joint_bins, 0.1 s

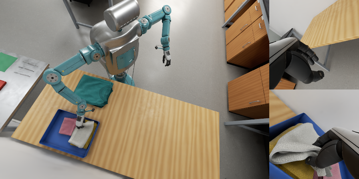R joints 20 96 -64 103 8 -48 127, 337 -646 871, 13 -19 -97, 54 -81 23, 9, tips 15 33 126, 22 57 125, 4 57 126. L joints 90 99 -106 143 38 -40 51, 372 318 992, 17 -5 -98, -95 26 -18, 28, tips 15 -25 124, 21 -69 125, 4 -69 125. Torso joints 344. Base. Camera 618 -388 1887, -23 29 -93, 64 76 7

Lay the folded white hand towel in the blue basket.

128 128 129 127 132 130 124 24 128 124 128 128 132 129 128 132 128 128 128 128 128 128 128 128 76 128 128 128 128 128 128 128 128 128 128 128 128 128
